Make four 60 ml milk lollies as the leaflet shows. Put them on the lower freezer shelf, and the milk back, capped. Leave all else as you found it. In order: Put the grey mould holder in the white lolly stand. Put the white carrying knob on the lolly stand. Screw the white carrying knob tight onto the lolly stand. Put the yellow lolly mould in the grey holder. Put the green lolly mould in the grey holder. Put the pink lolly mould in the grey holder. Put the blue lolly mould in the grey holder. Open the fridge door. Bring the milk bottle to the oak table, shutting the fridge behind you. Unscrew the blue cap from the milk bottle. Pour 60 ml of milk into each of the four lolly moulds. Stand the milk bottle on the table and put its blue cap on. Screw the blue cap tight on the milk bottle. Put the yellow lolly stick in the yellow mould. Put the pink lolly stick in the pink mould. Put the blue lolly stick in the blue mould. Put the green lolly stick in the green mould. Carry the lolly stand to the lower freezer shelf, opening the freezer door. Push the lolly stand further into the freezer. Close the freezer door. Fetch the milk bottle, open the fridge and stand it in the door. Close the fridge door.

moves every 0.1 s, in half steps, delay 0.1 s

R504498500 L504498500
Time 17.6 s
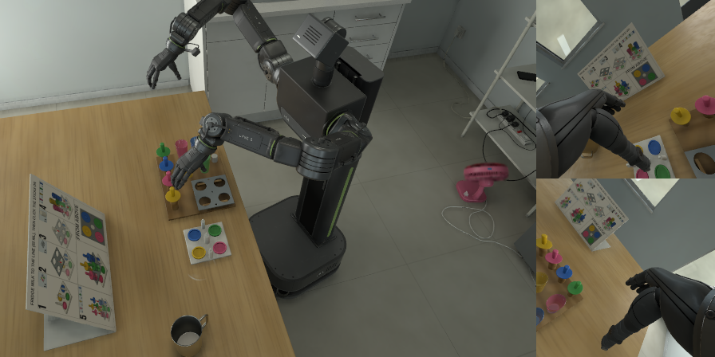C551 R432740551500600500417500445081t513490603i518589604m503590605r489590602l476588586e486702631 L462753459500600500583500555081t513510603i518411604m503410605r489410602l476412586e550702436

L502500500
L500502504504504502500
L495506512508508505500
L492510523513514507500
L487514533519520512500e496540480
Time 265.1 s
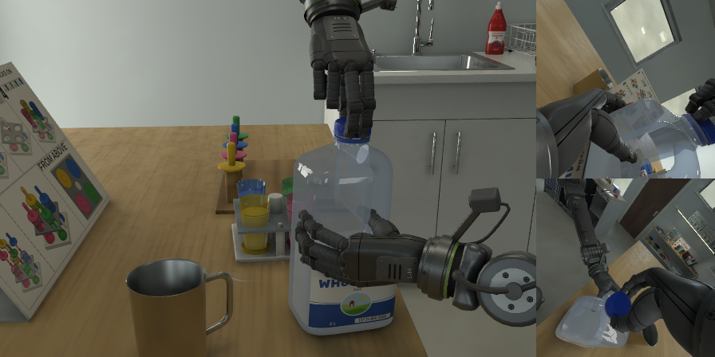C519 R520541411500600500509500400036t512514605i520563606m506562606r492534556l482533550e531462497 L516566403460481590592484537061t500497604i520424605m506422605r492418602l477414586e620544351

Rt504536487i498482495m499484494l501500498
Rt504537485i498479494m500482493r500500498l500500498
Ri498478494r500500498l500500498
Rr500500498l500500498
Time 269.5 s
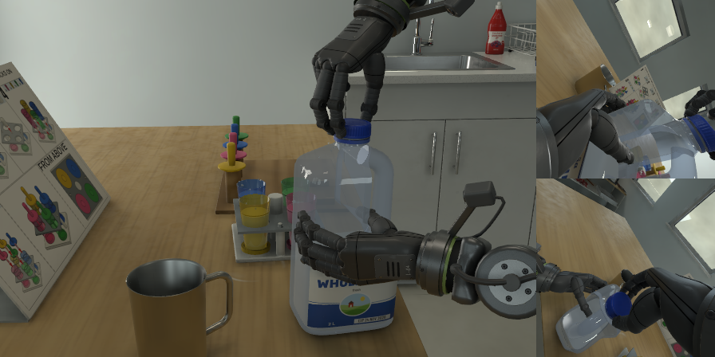C519 R520542411499600500420499440033t510515604i521562605m505561605r492536547l482535543e530473496 L515565403461482591591478534060t495496603i520425605m506422605r492417603l477413586e619543348

L502494502t507466498m499515498
hold
Lt509466499r499504501
Rt508515498i498493499m500495499 L501498504497498507500t504482502i499511500m500508500r500502500l500501501
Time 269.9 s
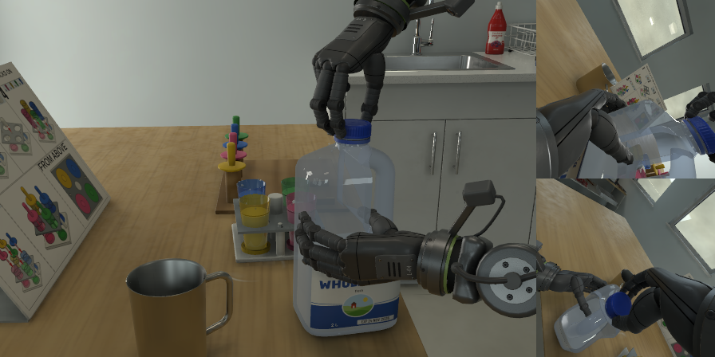C519 R520542411499600500420499440033t510516604i520562605m504561605r492536547l482535543e530473496 L515565403462482591591475533060t494496603i520425605m505422605r492417603l477413586e618543346

Rt499500500i500499500m500499500 Lt499500500i500499500m501500500r501500500l500499500
Rt500499500i500501500m500501500 Lt499500500m501499500r500499500
Rt501499500i500502500m500502500 Lt499501500i500499500m501499500r500498500l500501500
Rt502499500i500502500m500502500 Lt500501500i500499500m500498500r500498500
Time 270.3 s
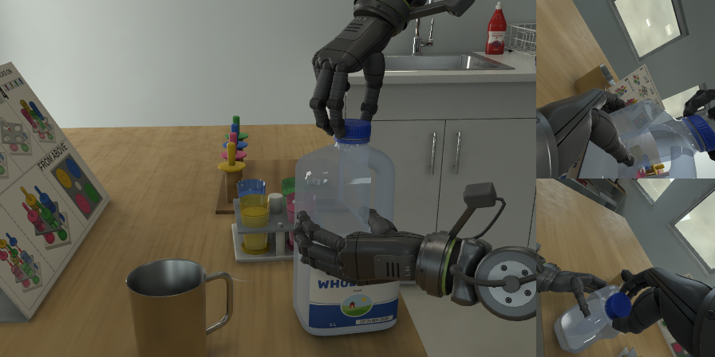C519 R520542411499600500419499441036t508513604i521563605m504562605r492536547l482535543e530473496 L515565403463482591592478533064t494498603i520423605m506420606r492416603l477412586e618543347

Rt501498500i500502500m500502500 Lt500501500i500498500m500498500r500497500l500502501
Rt502493500i500508500m500508500r500500502l500500501 Lt507507501i500490500m499493500r499497500l500501500
Rm501511499r500499503l500498505 Lt513509501i499490500m498494500r498497500l499499500
Rt502496500i499505500m501507500r500498506l500499503 Lt514509500i498494499l498496498
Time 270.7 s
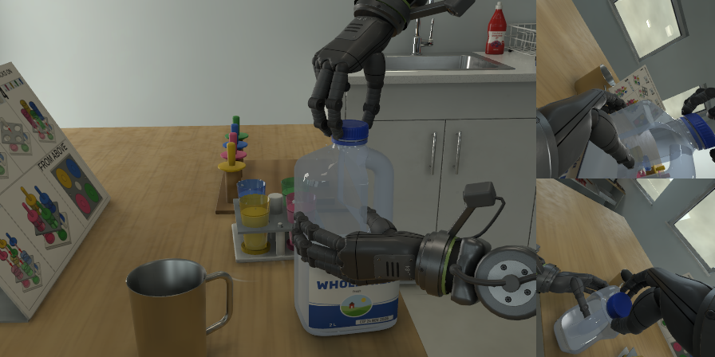C519 R520542411499600500419499441044t510511605i521567606m504567606r492536547l482535543e530473496 L515565403462482591591478534072t496501603i520418605m506416606r492412603l478415587e618543348

Ri499501500m501501500 Lt510505500i498499500r499501499l499497498
Rm500498500r500500503l500500501 Lt506501500l499497498
Rr500500502 Ll500499500
Rr500500502 Ll500501501
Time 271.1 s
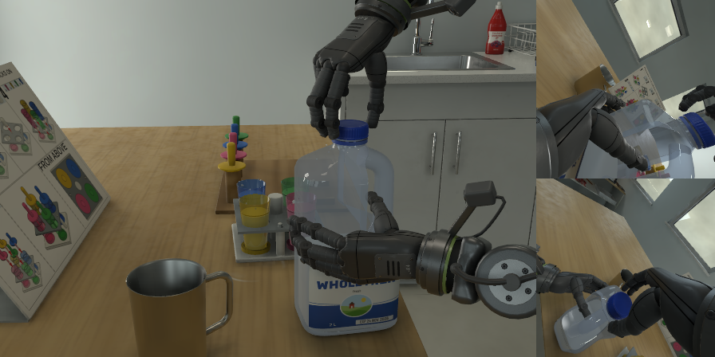C519 R521541411499600500419499441053t512507605i520572606m505572605r492534553l482534546e530473496 L515565403462482591591478534081t511509603i518412605m504412606r490412602l476412585e619543348

Rl500500501 Lt501500501l500501501
Rr500500501
Rl501500501
Rl501499502 Lm499500500
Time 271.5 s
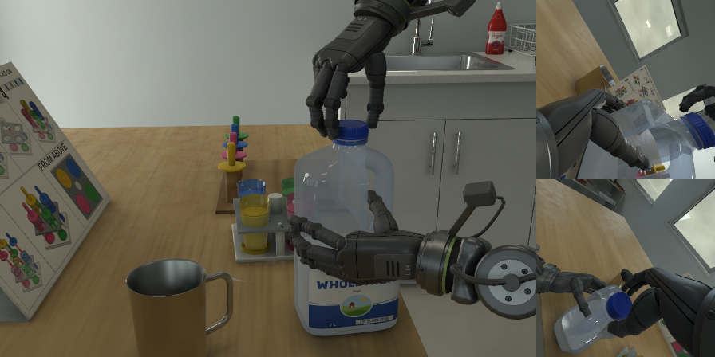C519 R521542411499600500419499441053t512507604i520572606m505572605r492534555l481533548e530473496 L515565403462482591591478534081t512509604i518413605m504412606r490412602l476412586e618543348

Rl500500501 Ll500501501
Rl500500501
hold
hold
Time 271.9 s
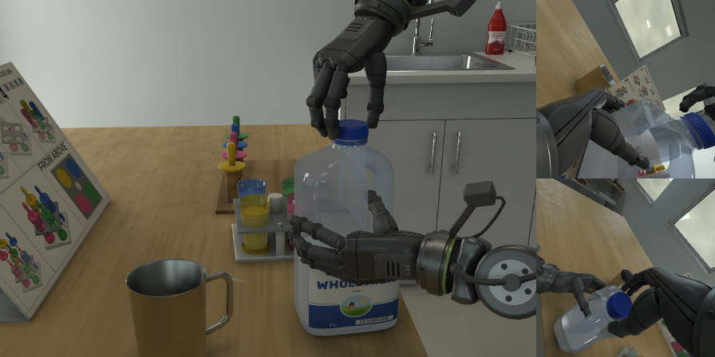C519 R521542411499600500419499441053t512507604i520572606m505572605r492534555l482533549e530473496 L515565403462482591591478534081t512509604i518413605m503412606r490412602l476413586e618543348

R500502508t500506500i500495500m500494500
R496504519t500511500i500490500m500489500
R489510535500502500500t500501500i500499500m500498500
R482512549500504500500t501505500i500499500m500499500r500500499
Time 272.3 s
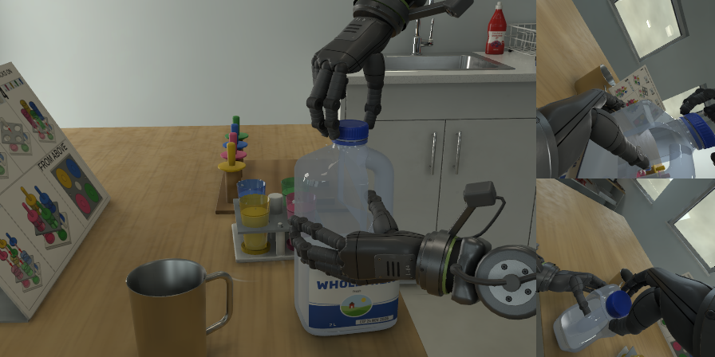C519 R520542412499600500419499441042t512512605i520568606m505566605r492534555l482533550e530473497 L515565403462482591591478534081t512509604i518413605m503412606r490412602l476413586e618543348

R478516560t501508499i500497499m500498499r500500497l500500498
R477516564500504500500t501510498i500494499m500495499l501500498 L501498504
R477518564500504500500t500509498i500493499m500494499r500500498e519502551
R477518564500504500500t499498501i500499501m500499501r500500503l500500502e521500551
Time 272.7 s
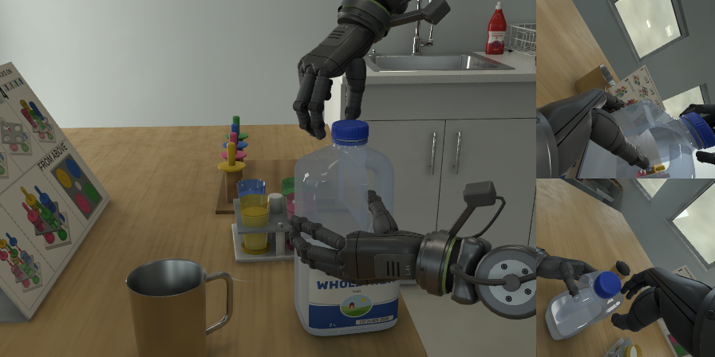C519 R516545421499600500418499443031t513520604i520565605m505563605r492534553l482533548e532474506 L515565403462482591591478534081t512509604i518413605m503412606r490412602l476413586e618543348

R477518564500504500500t499497501i500501500r500500503e523500550
R477516564t500502500i500498500m500499500r500500501l500500501e525504550
R477516564500504500500t500498500i500498500m500499500r500500501l500500501e524500544
R477518564
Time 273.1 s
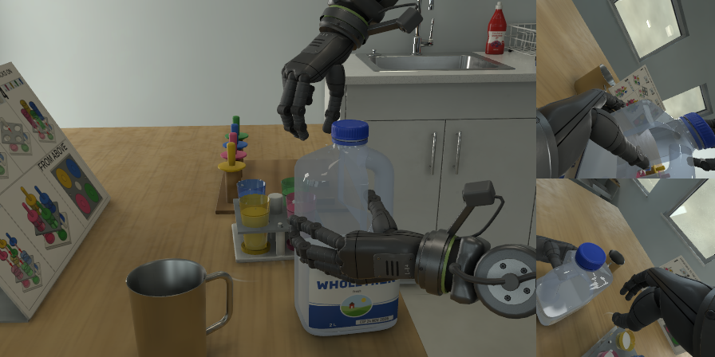C519 R512548432500600499417499445029t513520604i520562605m505561605r492534555l482533550e536474516 L515565404462482591591478534081t512509604i518413605m503412606r490412602l476413586e618543348

R475518565500504500500
R475518565500504500500
R477518564502504500500
R477516564502504500500 Ll500501501
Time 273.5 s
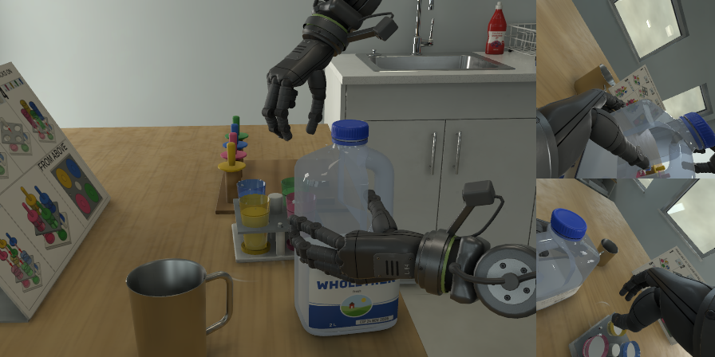C519 R506552445500600499415499447030t512518604i520561605m505561605r492534556l482533550e542475525 L515565404462482591591478534081t512509604i518413605m503412606r490412602l476413586e618543348

R477516562500504500500
R477516564500504500500 Ll501501501
R477518564500504502500e522498526
R477518564500504502500
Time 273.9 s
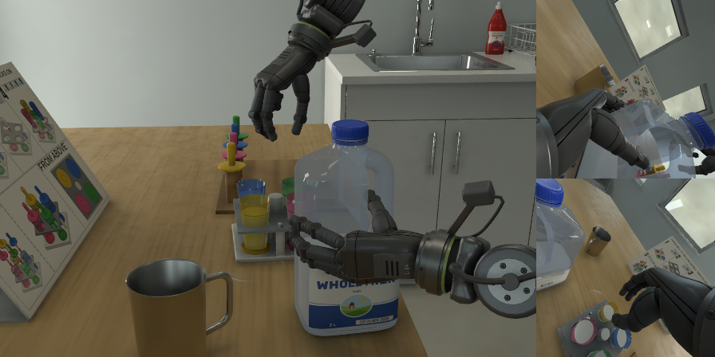C519 R502555455500600499414500449030t512518604i520561605m505561605r492534556l482533550e546475530 L515565404462482591591478534081t512509604i518413605m503412606r490412602l477413586e618543348

R477516562500504500500
R477516562500504500500
R477516562500504500500e523512522 Ll500501501
R477518564
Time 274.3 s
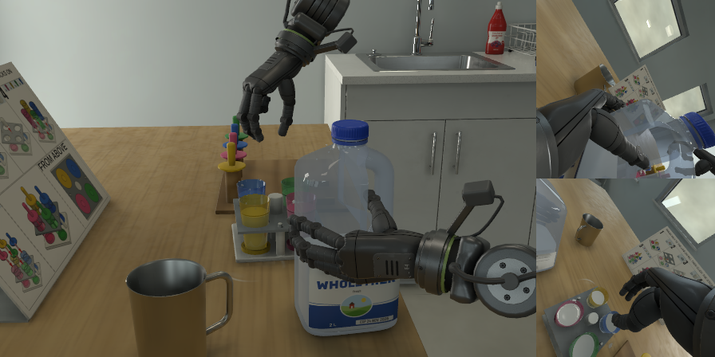C519 R498558466500600499413500451030t512518604i520561605m505561605r492534556l482533550e550475534 L515565404462482591591478534081t512509604i518413605m503412606r490412602l477413586e618544348

R477518564502504500500
R477516564 Ll499501501
R477516562500504500500
R477516564500504502500e512512510
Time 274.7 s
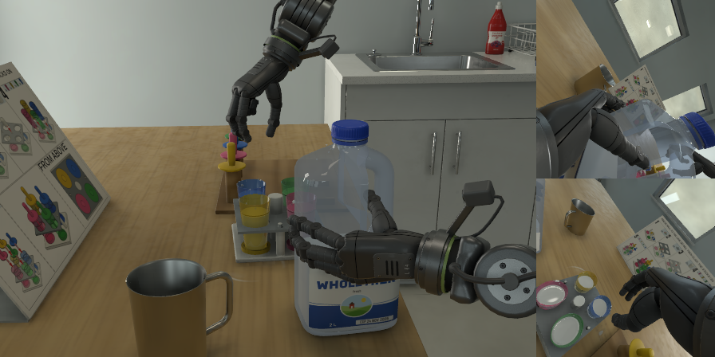C519 R492562479500600500412500452030t512518604i520561605m505561605r492534556l482533550e554476538 L515565404462482591591478534081t512509604i518413605m503412606r490412602l477414587e618543348

R477516562500506502500e512512510
R477518564e512516508
R477516564500504500500
R477516562500504500500
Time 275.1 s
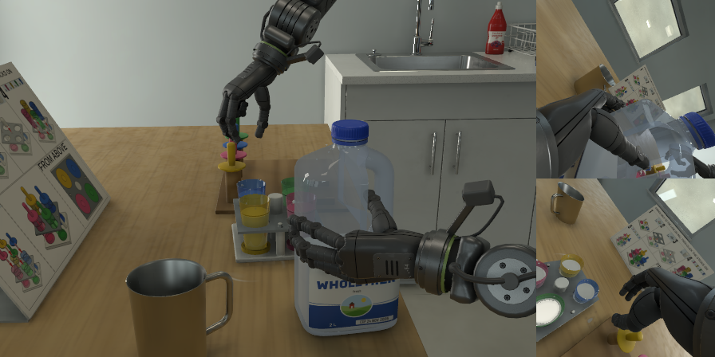C519 R488565489500600500411500455030t512518604i520561605m505561605r492534556l482533550e556478540 L515565404462482591591478534081t512509604i518413605m503412606r490412602l476413586e618543348

R477516562e500510500
R476518560502504502500e502518500
R480522551e497522497
R486528540
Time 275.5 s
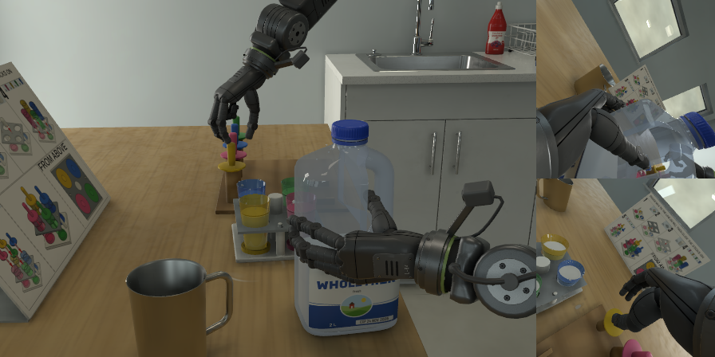C519 R484568500500600499410500456030t512518604i520561605m505561605r492534556l482533550e557480540 L515565404462482591591478534081t512509604i518413605m503412606r490412602l476413586e618543348

R493538524500502500500
R498544511t500502500i500497500m500497500
R501544504t500504500i500495500m500495500
R502536500i500495500m500495500
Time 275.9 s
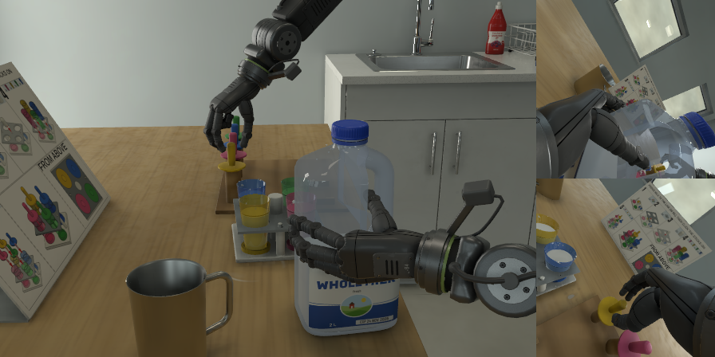C519 R481575505501600500409500458029t512518604i520560605m505560605r492534556l482533550e555483538 L515565404462482591591478534081t512509604i518413605m503412606r490412602l476413586e618544348

R502522500t500503500i500495500m500495500
R504510499t500503500i500495500m500495500
Rt500503500i500495500m500495500
Rt500503500i500495500m500495500
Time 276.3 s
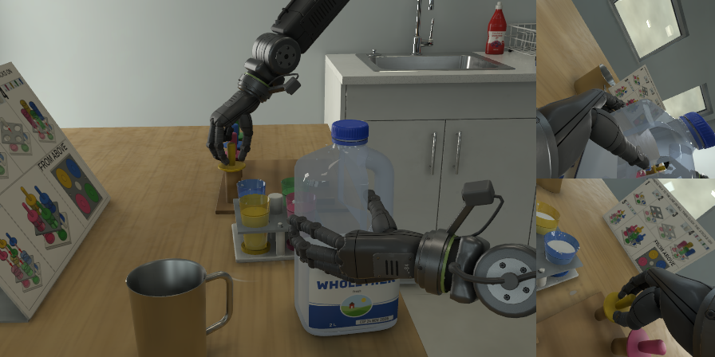C519 R481580506500600499409500458018t513523604i520554605m505553605r492534556l482533550e554486536 L515565404462482591591478534081t512509604i518413605m503412606r490412602l476413586e618544348

R502498498t500503500i500494500m500495500 Ll500501501
Rt500504500i500494500m500495500
Rt500504500i500494500m500495500
R504498499t500499500i500496500
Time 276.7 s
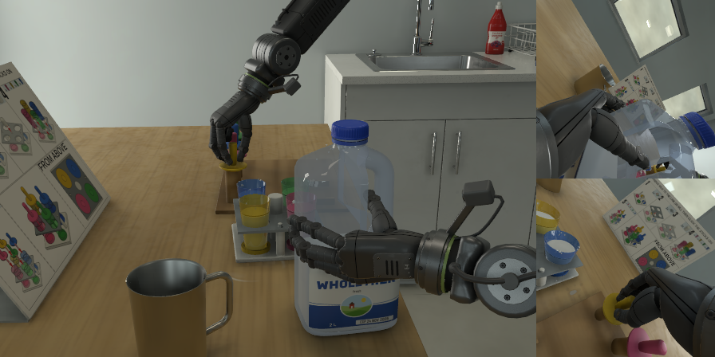C519 R481580506500600500409500458009t513526604i520547606m505547606r492534556l482533550e554486536 L515565404462482591591478534081t512509604i518413605m503412606r490412602l477413587e618544348

Rt500504499i499497499m500498499r500500499l500500499
Rt501509497i498496497m500497497r500500498l500500498
Rt501512496i498496497m500496497r500500497l501500498
Rt501512497i499494498m500495498l501500498
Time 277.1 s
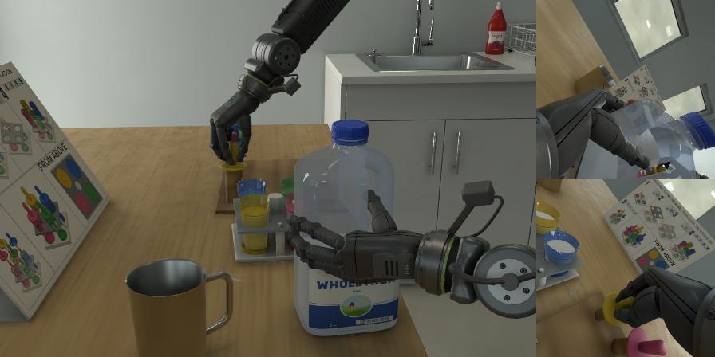C519 R481580506500600500409500458006t513527604i520546605m505546605r492534554l482533549e554486536 L515565404462482591591478534081t512509604i518413605m503412606r490412602l477414587e618544348

Rt501510497r500500498l501501498
R505498497r500500498
Rm499494497r500500498l500500498
hold
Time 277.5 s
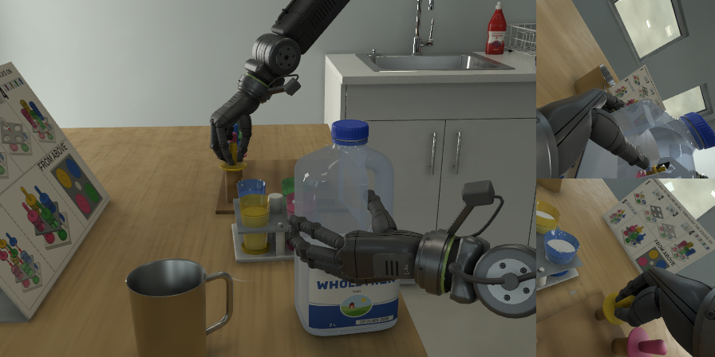C519 R481580506500600500409500458005t513528604i521545606m506546606r492534552l483534547e554486536 L515565404462482591591478534081t512509604i518413605m503412606r490412602l477414587e618544348

Rr500500498l500500498
Ll499500500
R504490499r500500498l500501498
R504478499
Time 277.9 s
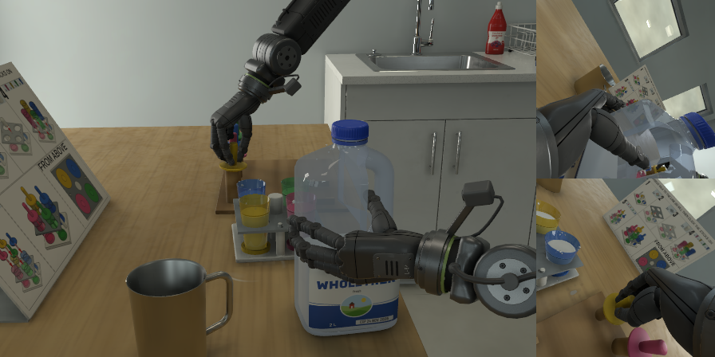C519 R481580505500600500409500458005t513528604i521545606m505546605r492534550l482534545e554486537 L515565404462482591591478534081t512509604i518413605m503412606r490412602l477414587e618544348

R504454499
R503430497r500501499l500501499
R505414497 Ll500499500
R506412491
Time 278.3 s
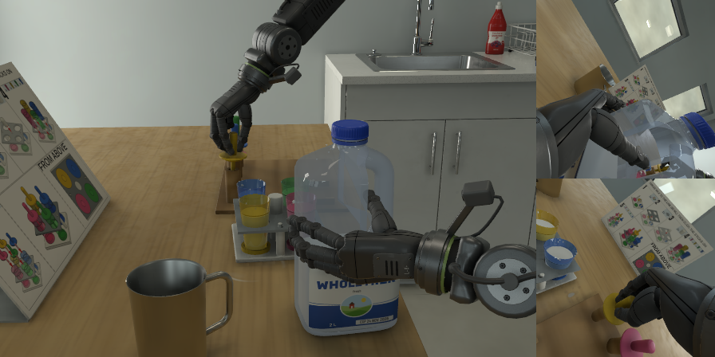C519 R481574506500600500409500458005t513528604i521545606m505545605r492534548l482535543e556483539 L515565404462482591591478534081t512509604i518413605m503412606r490412602l477414587e618544348

R509426476
R512444450m500495498r499501499
R516464423 L502500498l499502501
R521476399500498500500
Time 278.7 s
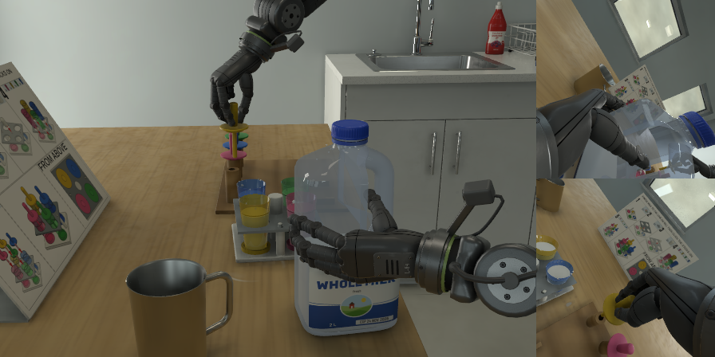C519 R483559501500600500409500458005t513528604i521545606m505545605r492535547l482535543e560478543 L515565404462482591591478534081t512509604i518413605m503412606r490412602l477412586e618544348

R525486386 Ll499501501
R527490380 Ll499500500
R527494378498498500500 Ll500501500
R527496378e454510457
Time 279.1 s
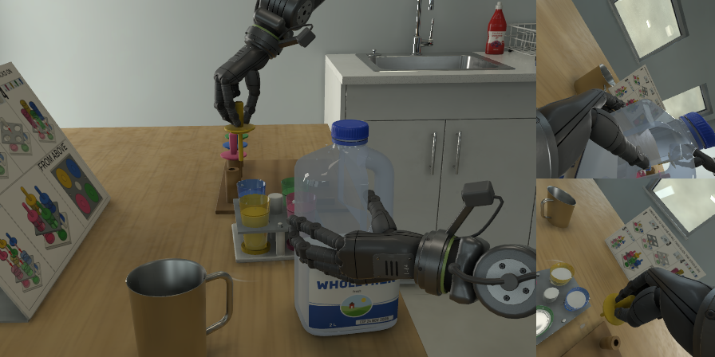C519 R486557484500600500410500457005t513528604i521545606m506546605r491535547l482535543e556479540 L515565404462482591591478534081t512509604i518413605m503412606r490412602l476413586e618544348

R526498384
R524502393500498500500
R522504411
R516506439
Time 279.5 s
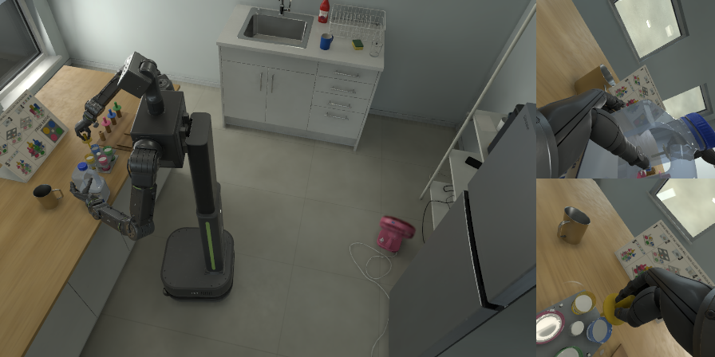C550 R288855600500600500403500476005t513528604i521545606m506546605r491535547l482535543e359779655 L300863537481482597596478515081t512509604i518413605m503412606r490412602l477415587e389841461

R503506463 Ll499499499
hold
Ll499498499
Rt502510497i498493497r500501500
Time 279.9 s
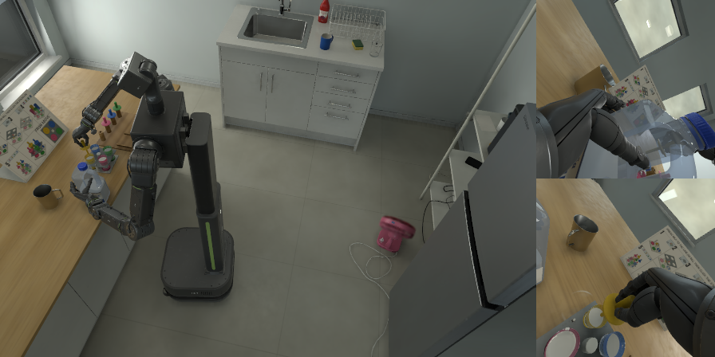C550 R288856592500600500403500475005t513528604i521545606m506546605r491535547l482535543e355782652 L300863537481482597597478515081t512509604i518413605m503412606r490412602l477414587e389841461

hold
hold
hold
hold
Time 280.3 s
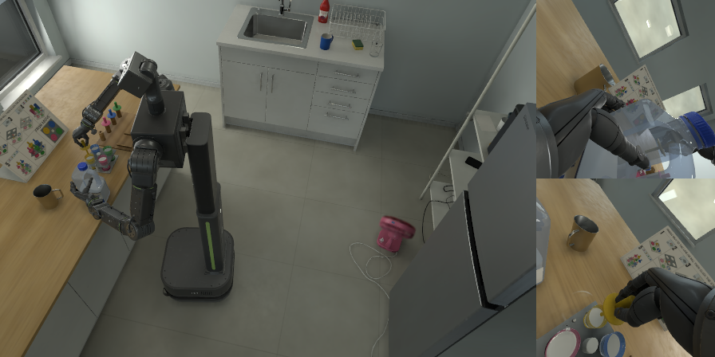C550 R288856592500600500403500475005t513527604i521545605m506545605r491536547l482535543e354782652 L300863537481482597597478515081t512509604i518413605m503412606r490412602l476412586e389841461

R500498500
Ll500501500
hold
hold
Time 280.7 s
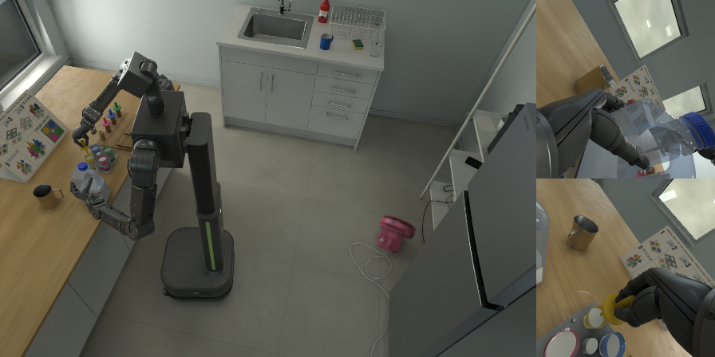C550 R288856592500600500403500475005t513527604i521545605m506545605r491536547l482535543e354782652 L300863537481482597596478515081t512509604i518413605m503412606r490412602l477413586e389841461

hold
hold
R504506498501500502500
R504516498
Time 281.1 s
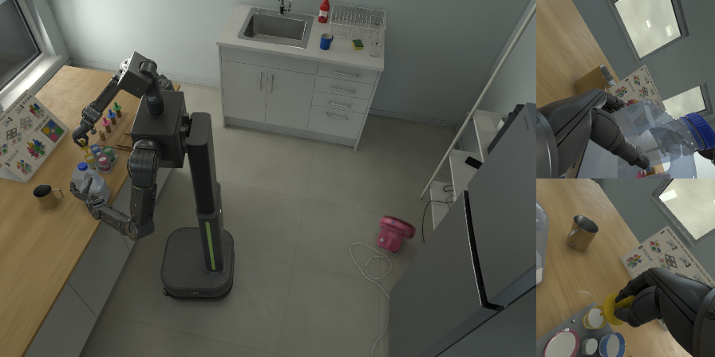C550 R288856592500600500403500475005t513527604i521545605m506545605r491536547l482535543e354782652 L300863537481482597596478515081t512509604i518413605m503412606r490412602l477414587e389841461

R504532498500500504500 Ll499498499
R503546501
R504556500
R503558501e490530483
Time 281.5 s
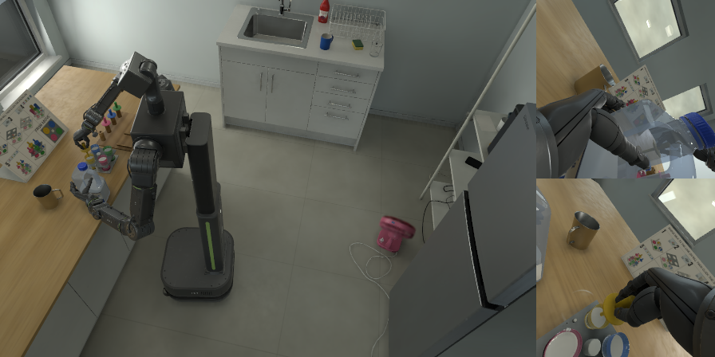C550 R288861592499600500403499475005t513527604i521545605m506545605r491536547l482535543e354785651 L300863537481482597597478515081t512509604i518413605m503412606r490412602l476413586e389841461

R502552499501500502500e491526484
R501544497
R502534499 Ll500501500
R504526498
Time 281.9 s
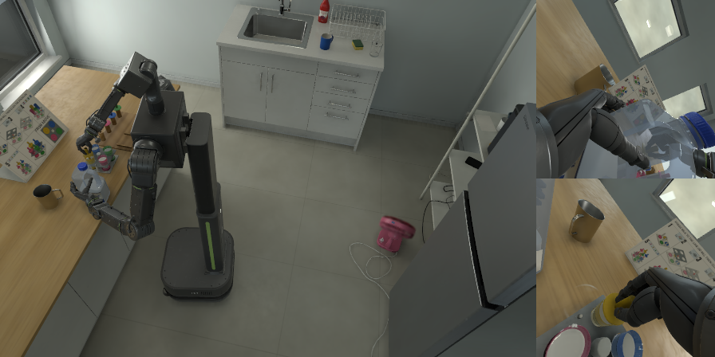C550 R288871592498600500403498475005t513527604i521545605m506545605r491536547l482535543e353790648 L300863537481482597596478515081t512509604i518413605m503412606r490412602l476412586e389841461

R504520500
R504518498
R503516501
R503516501
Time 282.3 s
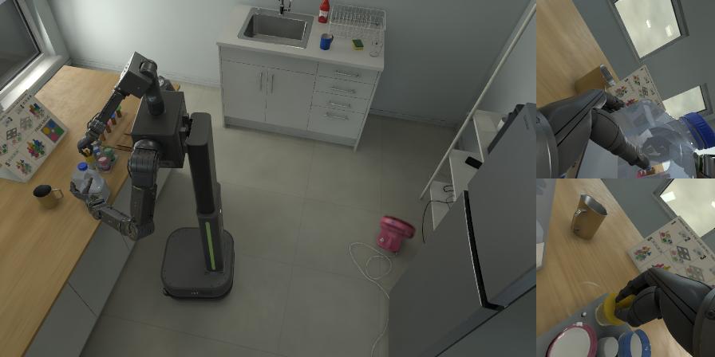C550 R288875591497600500403497475005t513528604i521544605m505545605r491536547l482535543e353792647 L300863537481482597597478515081t512509604i518413605m503412606r490412602l477414587e389841461

R503514501
hold
hold
hold
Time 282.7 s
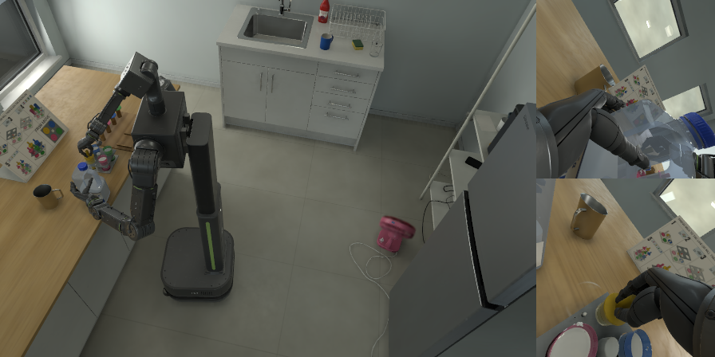C550 R288875592497600500403497475004t513527604i521544605m505545605r491536547l482535543e353793647 L300863537481482597597478515081t512509604i518413605m503412606r490412602l477414587e389841461

Ll499498499
hold
hold
hold
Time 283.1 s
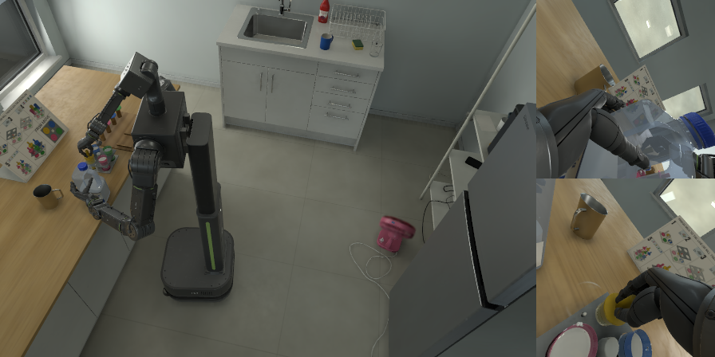C550 R288875592497600500403497475004t513527604i521544605m505545605r491536547l482535543e353793647 L300863537481482597597478515081t512509604i518413605m503412606r490412602l476413586e389841461

Ll500501501
L499500498
R503510501 L501502493
R503508501t500507499i499497499m500497499 L502506486
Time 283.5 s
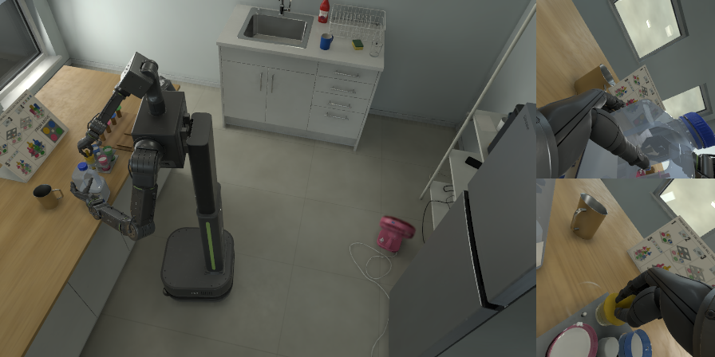C550 R288875592497600500403497475004t513527604i521544605m505545605r491536547l482535543e353793647 L300863537481482597597478515081t512509604i518413605m503412606r490412602l476413586e389841461

R502502499t500502500i500499500m500499500 L505506472
R502498499t500499500i500501500m500501500 L508506459
Rt500499500i500501500m500501500 L511504445
R504498498t500498500i500502500m500502500 L513504435
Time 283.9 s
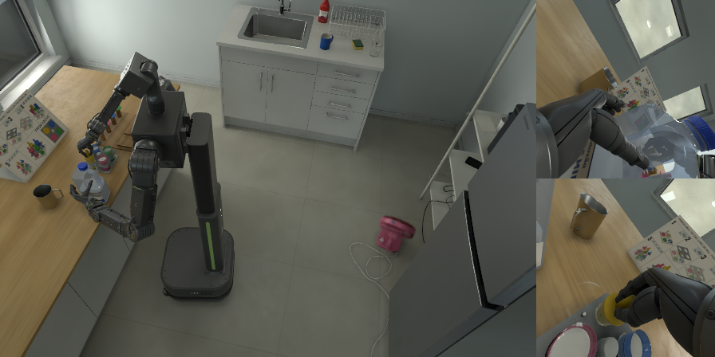C550 R287875592498600500403498475006t513526604i521545606m506545605r491536547l482535543e353792647 L301864532481482597596478515081t512509604i518413605m503412606r490412602l476413586e390840458

Rt500498500i500503500m500503500 L515504430
R504496500t500493500i500508500m500509500r500500501l500500501 L516502427498498501500
R503488501t500490500i500513500m500513500l500498502 L517494429491494504500
R502476499t500493500i499511500m500510500r500498505l501498505 L517486431481488511500
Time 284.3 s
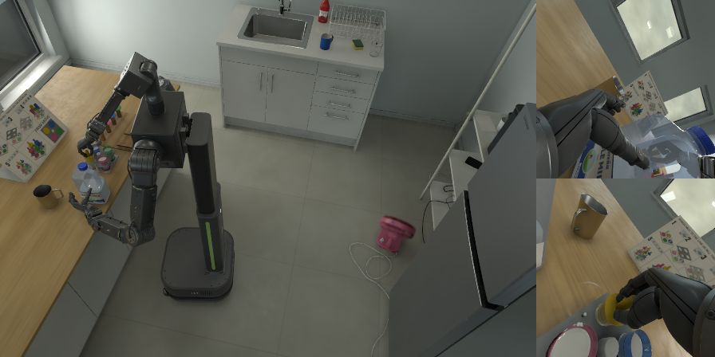C550 R288875591498600500403498475014t513523604i521549605m506550605r491536547l482535543e353792647 L303865521481483597596478515081t512509604i518413605m503412606r490412602l476413586e393837451

R502454499t500499500i499506500r500499503l500499503 L519474435469480518500
R503438501t500502500r500498503 L519464439459476525500
R503432507r500499503l500500501e506458517 L520460441453472527500
R504440520e511462519 L520458443451470528500
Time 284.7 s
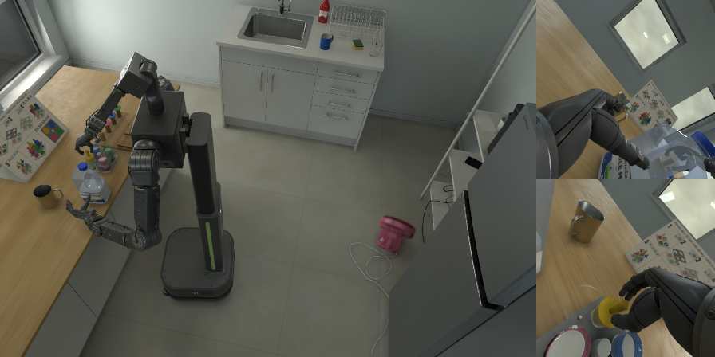C550 R288868591497600500403497475029t513518604i520559605m506560605r491534551l481534547e354789649 L305861509472497596596490528081t512509604i518413605m503412606r490412602l476413586e402834445

R504458544l501500501e523466527 L519458444451470528500
R507478574r500500502l500500501e534472533 L519458444451470528500
R508492602l500500501 L519460444451470528500
R509500619l500500501 L520460441450470526500
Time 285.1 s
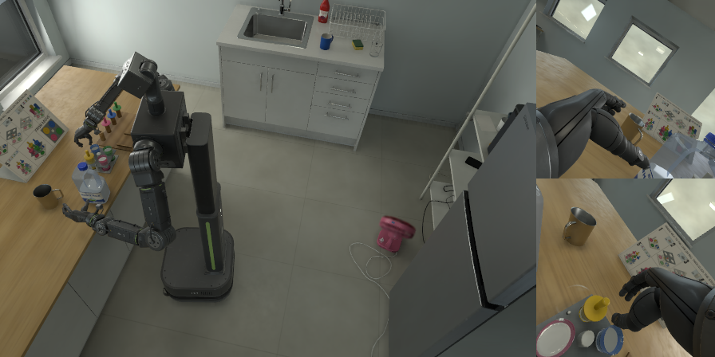C550 R288860598497600500403498475028t513519604i520559605m506560605r491533554l482533548e358783654 L308855498454519587589517543081t512509604i518413605m503412606r490412602l476413586e416834447

R509504628500502500500 L520458436450472520500
R509504629i500501500l501500501 L520456427451476513500
R509504628501502497500 L523454413452482500500
R509504628e532476518 L523452400453488488500
